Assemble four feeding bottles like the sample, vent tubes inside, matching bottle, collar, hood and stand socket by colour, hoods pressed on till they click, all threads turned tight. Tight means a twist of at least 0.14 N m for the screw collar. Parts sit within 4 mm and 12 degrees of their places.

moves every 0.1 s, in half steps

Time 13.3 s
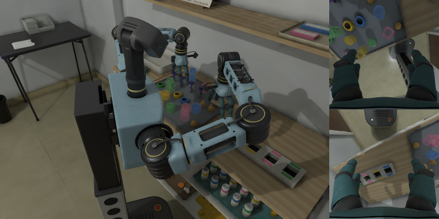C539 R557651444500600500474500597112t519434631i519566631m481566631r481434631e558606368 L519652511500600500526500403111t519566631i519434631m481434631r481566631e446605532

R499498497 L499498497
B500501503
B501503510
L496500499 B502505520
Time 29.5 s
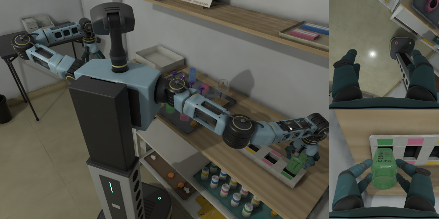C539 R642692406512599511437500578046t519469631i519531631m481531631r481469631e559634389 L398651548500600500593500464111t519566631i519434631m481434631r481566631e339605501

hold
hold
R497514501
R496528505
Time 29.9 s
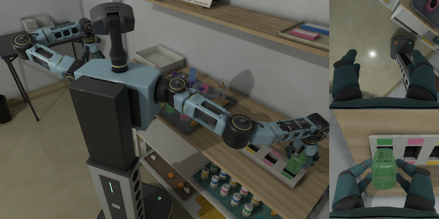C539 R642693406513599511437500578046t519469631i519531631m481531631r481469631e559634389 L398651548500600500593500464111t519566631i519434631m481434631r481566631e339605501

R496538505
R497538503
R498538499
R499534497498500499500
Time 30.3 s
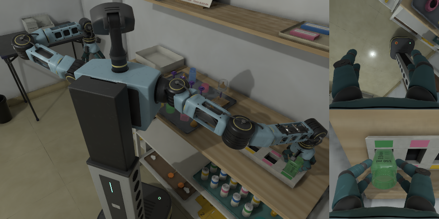C539 R642700407513599511437500578046t519469631i519531631m481531631r481469631e560635390 L398651548500600500593500464111t519566631i519434631m481434631r481566631e339605501

R498522499
R498510499
hold
hold
hold
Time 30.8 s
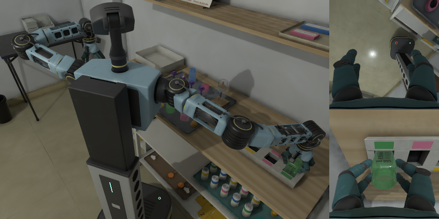C539 R642702407513599510437500578046t519469631i519531631m481531631r481469631e560636390 L398651548500600500593500464111t519566631i519434631m481434631r481566631e339605501

Rt500512497i500481495m500481495r500519495
Rt500504499i500494499m500493499r500507499
Rt500499500i500501500m500501500r500499500
Rt500497500i500503500m500503500r500497500
Rt500495500i500505500m500505500r500495500
Rt500492500i500508500m500508500r500492500
Rt500494500
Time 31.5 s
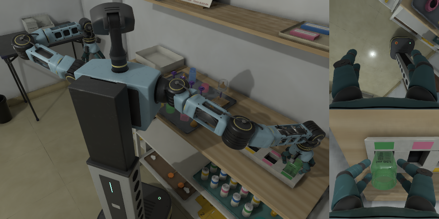C539 R642702407513599510437500578057t519463630i519536631m481536631r481464631e560636390 L398651548500600500593500464111t519566631i519434631m481434631r481566631e339605501

Ri500504500m500504500r500496500
hold
Rt500500501
R498494499
R498476499
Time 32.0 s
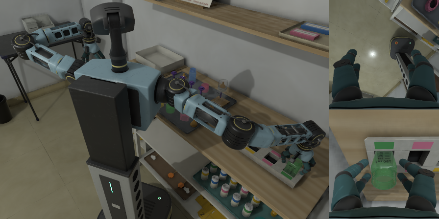C539 R642702407513599510437500578064t519460631i519540631m481540631r481460631e560636390 L398651548500600500593500464111t519566631i519434631m481434631r481566631e339605501

R498452499
R497418501
R492394506499496502500
R474386521499492502500
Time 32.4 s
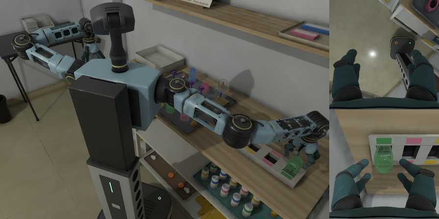C539 R641688407512599510437500577064t519460631i519540631m481540631r481460631e559633389 L398651548500600500593500464111t519566631i519434631m481434631r481566631e339605501

R453394541499488504500e481488481
R429424563497486503500e469494471
R412454577497486503500e466502470
R401484586497486503500e464502469
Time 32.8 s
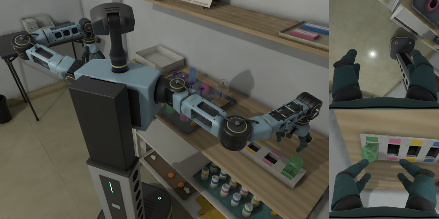C539 R632676416511599509432501573064t519460631i519540631m481540631r481460631e555631384 L398652548500600500593500464111t519566631i519434631m481434631r481566631e339605502

R395498590499486504500e468504475
R394508592498486506500e475506481
R394512592498486506500e483508488
R396512592498486506500e493504496
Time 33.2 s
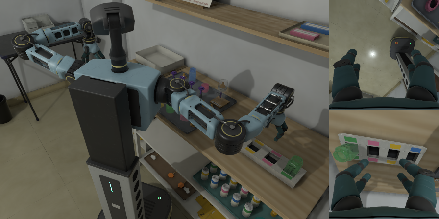C539 R612677434509599507426502567064t519460631i519540631m481540631r481460631e550632381 L398651548500600500593500464111t519566631i519434631m481434631r481566631e339605502

R396512592500486506500e497504497
R394512592500486506500e505504504
R394514592498486506500
R394512592499484504500
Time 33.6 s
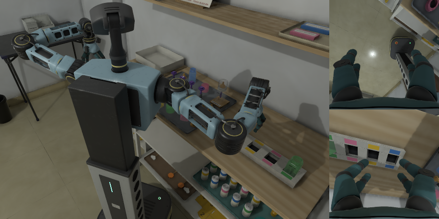C539 R595679449507600506420501561064t519460631i519540631m481540631r481460631e550632381 L398651548500600500593500464111t519566631i519434631m481434631r481566631e339605502

R394514592499484504500
R394512592499486504500e544496540
R394512592498486506500e555496551
R394512592498486506500e562494562
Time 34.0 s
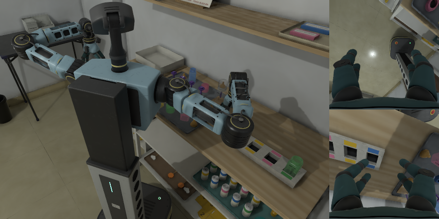C539 R577681465505600505416501554064t519460631i519540631m481540631r481460631e557631387 L398652548500600500593500464111t519566631i519434631m481434631r481566631e339605502

R394512592499486504500e566488574
R394512592499486504500e569488592
R394512592499486504500
R394512592499484504500
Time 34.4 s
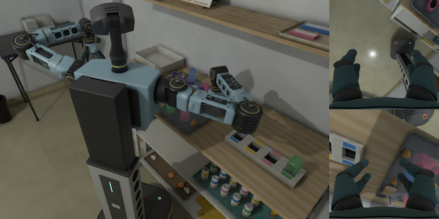C539 R560683481503600504412501547064t519460631i519540631m481540631r481460631e569629401 L398651548500600500593500464111t519566631i519434631m481434631r481566631e339605501

R395512590499484504500
R395512590497486503500
R395512590497486503500
R396514588497486503500e517486655
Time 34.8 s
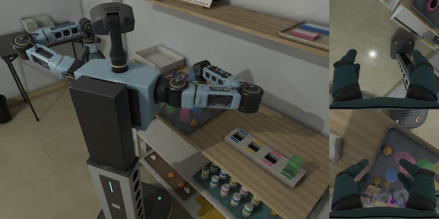C539 R543685497502600501408501539064t519460631i519540631m481540631r481460631e578626426 L398652549500600500593500464111t519566631i519434631m481434631r481566631e339605501

R402518582499486504500
R422522565499486504500
R445524545499486502500
R469518524499490502500
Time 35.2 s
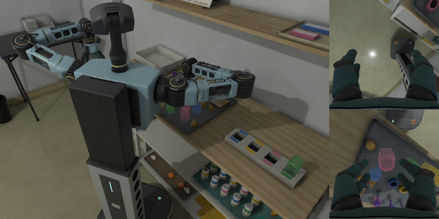C539 R531688507501600500405501532064t519460631i519540631m481540631r481460631e578625448 L398652549500600500593500464111t519566631i519434631m481434631r481566631e339605501

hold
hold
hold
hold
hold
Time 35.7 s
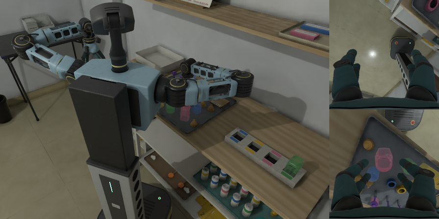C539 R529690509500600500405500530064t519460631i519540631m481540631r481460631e578626450 L398652549500600500593500464111t519566631i519434631m481434631r481566631e339605501

hold
hold
R501500496
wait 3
R501512498
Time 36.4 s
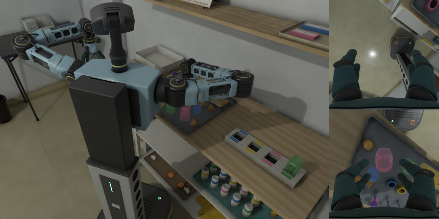C539 R529690509500600500405500530064t519460631i519540631m481540631r481460631e578626450 L398652549500600500593500464111t519566631i519434631m481434631r481566631e339605501

R501526498
R501548498
R501560498
R501560498
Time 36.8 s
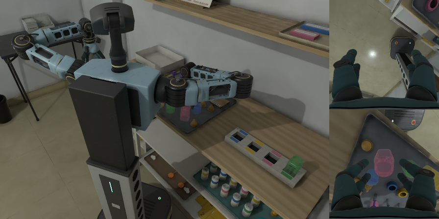C539 R529697509500600500405500530064t519460631i519540631m481540631r481460631e577628451 L398652549500600500593500464111t519566631i519434631m481434631r481566631e339605501

R501550498
R501532498
R501518498
hold
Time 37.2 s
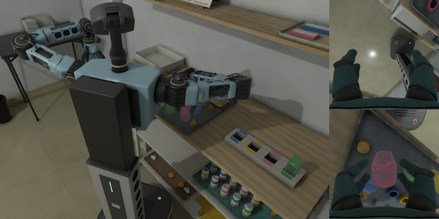C539 R529703509500600500405500530064t519460631i519540631m481540631r481460631e577630452 L398652549500600500593500464111t519566631i519434631m481434631r481566631e339605501

hold
hold
Rt500504500i500495500m500495500r500505500
hold
Rt500505500i500495500m500495500r500505500
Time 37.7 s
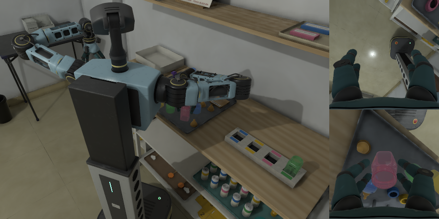C539 R529704509500600500405500530057t519463631i519536631m481536631r481463631e577631452 L398652549500600500593500464111t519566631i519434631m481434631r481566631e339605501

Rt500505500i500495500m500495500r500505500
Rt500505500i500495500m500495500r500505500
Rt500505500i500495500m500495500r500505500
Rt500502500i500495500m500495500r500505500
Rt500504499i500494499m500494499r500506499
Rt500510498i500484497m500484497r500515497
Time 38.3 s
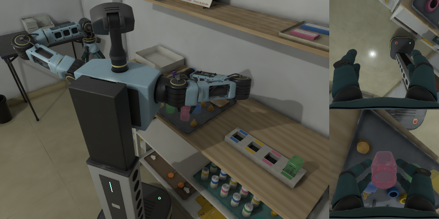C539 R529704509500600500405500530048t519468631i519532631m481532631r481468631e577631452 L398652549500600500593500464111t519566631i519434631m481434631r481566631e339605501

Rt500517495i500475493m500475493r500525493
Rt500517496i500474493m500474493r500526493
Rr500525493
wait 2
R501478496500502500500
